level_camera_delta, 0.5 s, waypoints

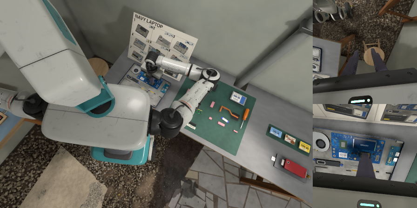R -5 914 472, 0 100 0, 85 0 -52, 0. L -539 724 479, 1 100 0, -99 0 11, 42. Base. Camera 940, 3 95 32, 100 -3 0

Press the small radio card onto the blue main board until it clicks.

R500517500500500500500 L500500501500500500500 B500500500
